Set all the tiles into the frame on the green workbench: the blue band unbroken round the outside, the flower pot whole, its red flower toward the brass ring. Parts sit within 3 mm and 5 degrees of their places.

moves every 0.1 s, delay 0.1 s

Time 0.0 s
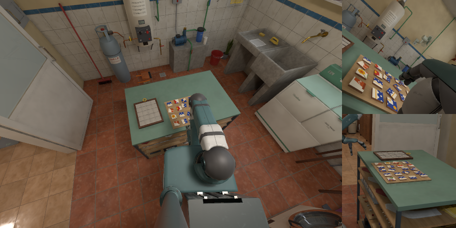C560 R534726336493588547499453588096t515488623i521606624m504606625e538630348

hold
Rm500498500
Ri498500500m500481499
Ri496500500m500456485
Ri495500500m501445462
Rm502459456
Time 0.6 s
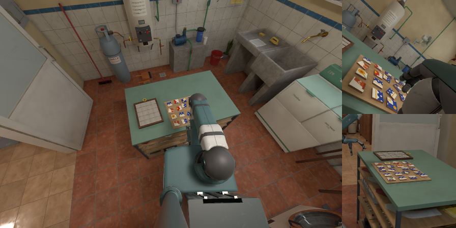C560 R534726336493588547499453588080t515488623i518606624m504561609e538630348

Ri498500500m502482469
Rm501496487
Rm500499494
Rt500501500i499499500m500500495
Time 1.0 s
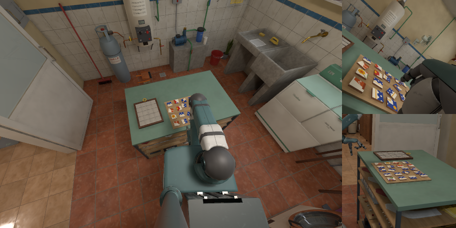C560 R534726336493588547499453588071t515488623i516605624m506544578e538630348

R500497500t500511501i499489501
R500492501t500514501
R500483504497501500500t500513499i500486496
R501474508494501501500t500511493i500487489
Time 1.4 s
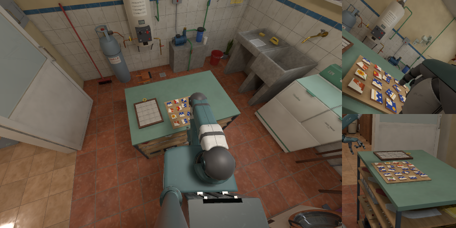C560 R534723337493589546499454589051t515501624i515592624m506544574e538626349

R501467517491502501500t500512486i500489487
R502464528489503502500t500509486i500496492
R502465537487503502500i501498494
R502467542487503502500t500502499i501497497
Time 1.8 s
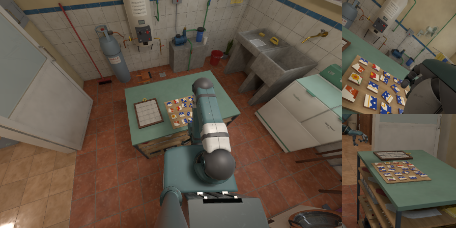C560 R535711344493594534503466594034t516513610i515581612m506544574e539603350

R503468538486503502500t500504501i501493497m500500498
R505466529484504502500t500500499i499500500m500500501
R507465516482505502500i500502500m500500501
R508466506482506502500t500498499
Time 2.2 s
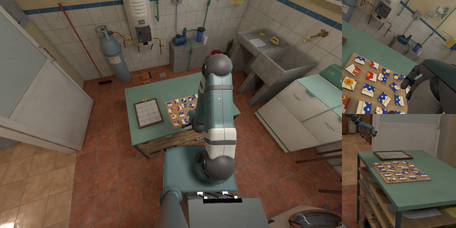C560 R536696358491599511510490599031t515515609i516579610m506544574e542559333

R508469506482506502500i500501500
R508470515482506502500
R509470523482506502500
R509471526482505502500
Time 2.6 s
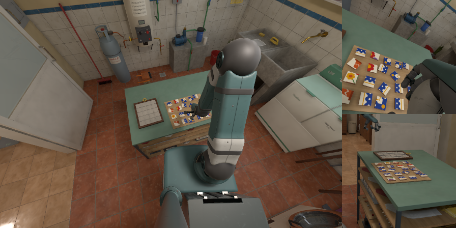C560 R539684362488599490517512598032t516514609i516580610m506544574e543545320

R509472527482505502500
R510473527482506502500
R510474525482506502500
R510475524483506502500
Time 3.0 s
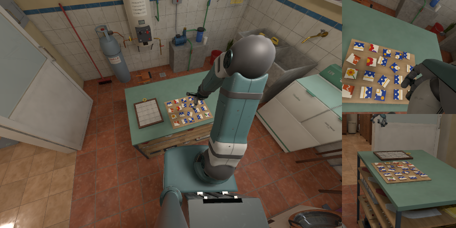C560 R543671373483592464525539589032t516514609i516580610m506544574e545540313

R509479521485505502500
R508483517488504501500
R505488512491502501500
R503492508494501501500
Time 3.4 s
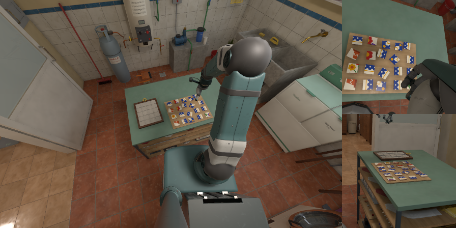C560 R545663380479584451529553579032t516514609i516580610m506544574e547543316

R502496504497501500500
hold
R500500500
hold
hold
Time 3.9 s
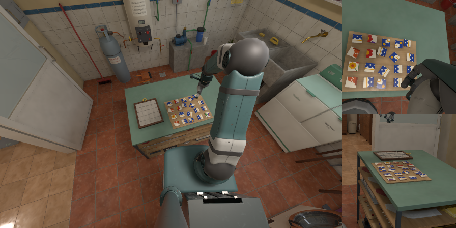C560 R546662381478582448530557577032t516514609i516580610m506544574e547544319

B505500506
B518500520
B531501535
B536501540
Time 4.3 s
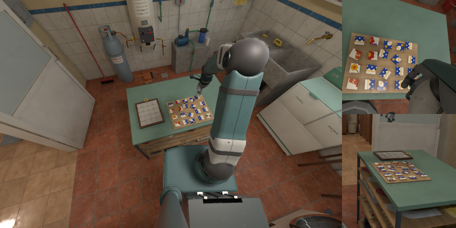C559 R546661382478583448530556577032t516514609i516580610m506544574e547544320

R498502504 B528501531
hold
R502497494
hold
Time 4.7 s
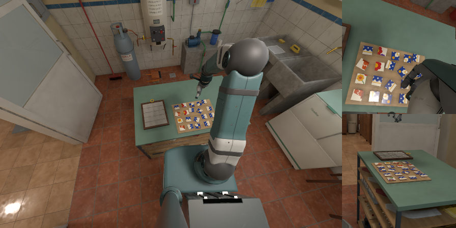C560 R546662381478582448530557577032t516514609i516580610m506544574e547544318

hold
R499502504
hold
hold
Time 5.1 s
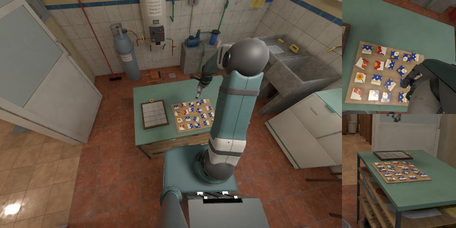C560 R546662381478582448530557577032t516514609i516580610m506544575e547544318

hold
hold
hold
hold
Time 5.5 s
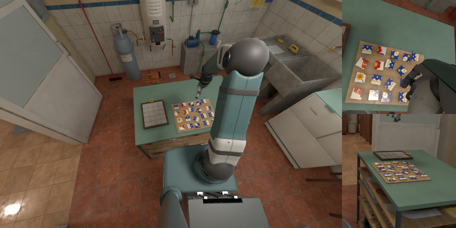C560 R546662381478582448530557577032t516514609i516580610m506544575e547544318

R500501499
R500504500e500504500
R500508500e500509500
R500512500e500513499
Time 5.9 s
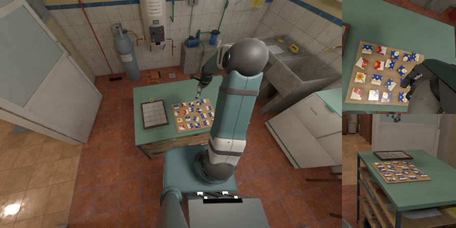C560 R546662381478582448530557577032t516514609i516580610m506544575e547544319

R500516500e500516499
R500519500e500520500
R500523500e500522501
R500526500e500523502
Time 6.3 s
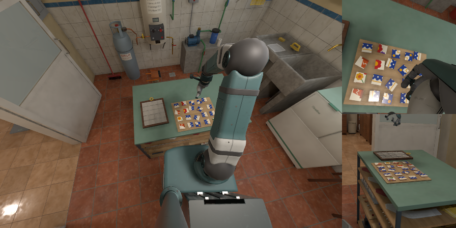C560 R546662381478582448530557577032t516514609i516580610m506544575e547544319

R500527500e500524503
R500523500e500522501
R500521500e500521500
R500520500e500521500
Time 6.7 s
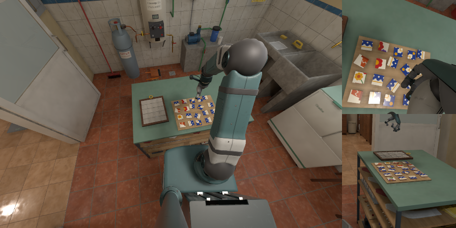C560 R546664381478582448530557577032t516514609i516580610m506544574e547545319

R500521500e500521500
R500520500e500521499
R500521500e500522499
R500522500e500523500
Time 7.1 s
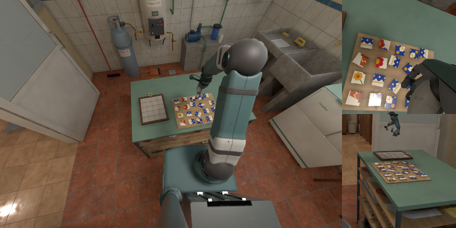C560 R546663381478582448530557577032t516514609i516580610m506544575e547545319

R501524500e500523501
R501523500e500522500
R500522500e500522500
R500521500e500521499
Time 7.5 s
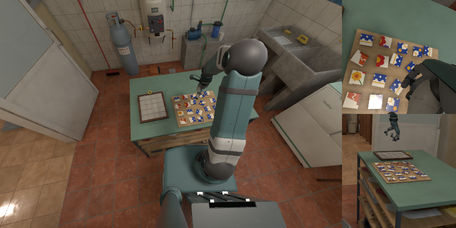C560 R546664381478582448530557577032t516514609i516580610m506544574e547545319

R500521500e500521499
R500522500e500522500
R500522500e500522500
R500522500e500522500
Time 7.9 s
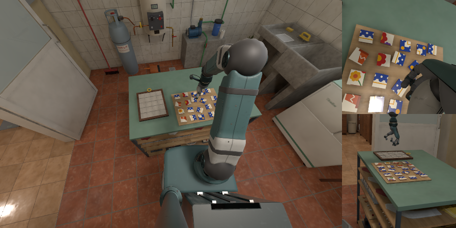C560 R546664381478582448530557577032t516514609i516580610m506544575e547544319

R500521500e500521499
R500522500e500521500
R500521499e500521500
R500521500e500521500
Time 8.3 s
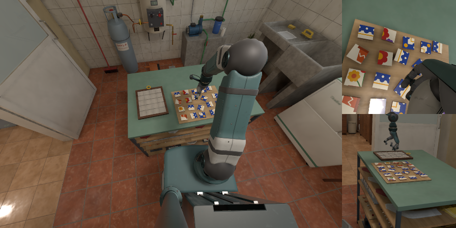C560 R546664381478582448530557577032t516514609i516580610m506544575e547545319

R500521500e500521500
R500521500e500521500
R500520500e500521499
R500520500e500521499
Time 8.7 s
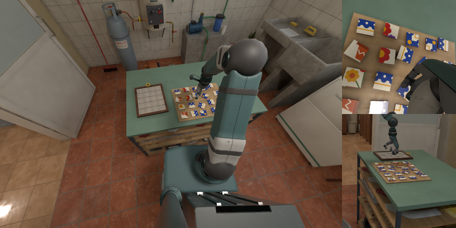C560 R546664381478582448530557577032t516514609i516580610m506544574e547545319

R500521500e500521500
R500522500e500521500
R500522500e500522500
R500521500e500522499
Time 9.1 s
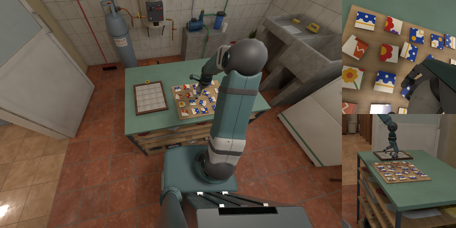C560 R546664381478582448530557577032t516514609i516580610m506544575e547545319

R500519500e500521498
R500516500e500519497
R500512500e500515498
R500508500e500510499
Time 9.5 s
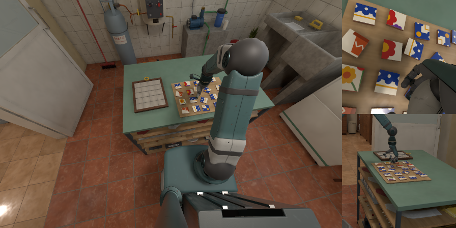C560 R546662381478582448530557577032t516514609i516580610m506544574e547544318

R500504500
hold
hold
hold
R499499500501499500500
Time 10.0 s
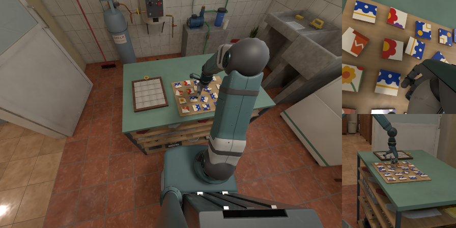C560 R546662381478582448530557577032t516514609i516580610m506544574e547544318

R496496500503497500500
R491496500506495499500
R487499501509492499500
R483502501512490499500
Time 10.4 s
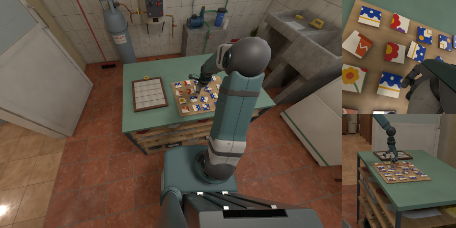C560 R543661382482587453524550583032t516514609i516580610m506544574e545542315

R480505501514488498500
R478506500515487498500
R478508500514488498500
R478509499515488498500
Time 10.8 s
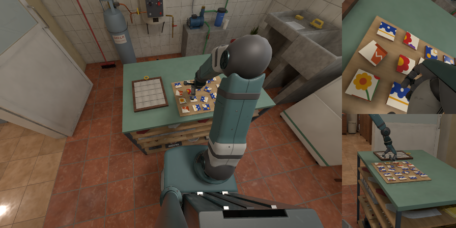C560 R536663382491594467511534593032t516514609i516580610m506544574e543540312

R477509499515488498500
R478510498515488498500
R479511498514489498500
R482511498512490498500
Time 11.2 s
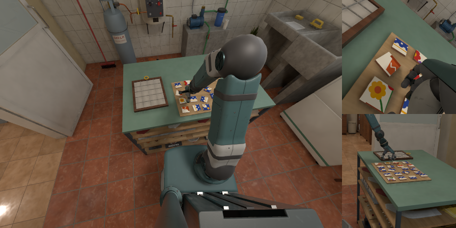C560 R528667383498599487495513599032t516514609i516580610m506544575e539539311

R485510499510492499500
R489508499507495499500
R493507499504497500500
hold
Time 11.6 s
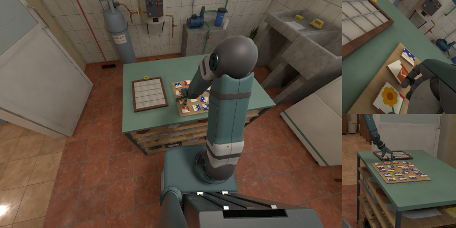C560 R522671383500600500485500599032t516514609i516580610m506544575e536541314

hold
hold
R499505500
R499509501
R499510501
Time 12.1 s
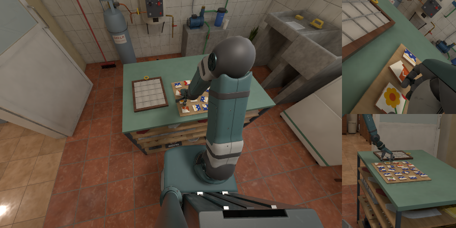C560 R521673383500600500485500599032t516514609i516580610m506544575e535542316

R500508500
R500505500
R500503500
hold
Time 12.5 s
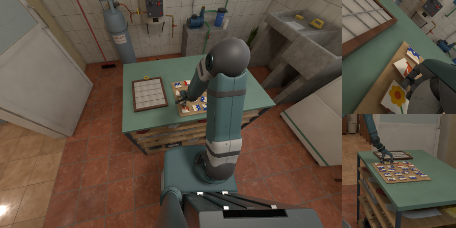C560 R521676383500600500485500599032t516514609i516580610m506544575e535544317

hold
Rt500502499
Rt500509498i501491498m500500498
Rt501518496i502482494m500500497
Rt502524494i504477491m500500497
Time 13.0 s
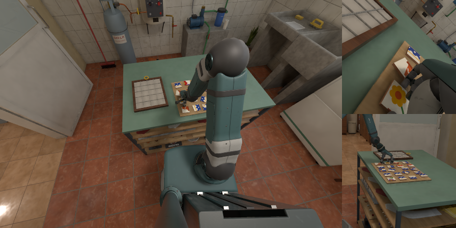C560 R521676383500600500485500599029t515516608i516577609m506544573e535544317

R500500500500501501500t502521495i503480493m500500497
R501500500500504502500t502522494i503479492m500500497
R501501501500507504500m500500497
R501501501500510507500m500500497
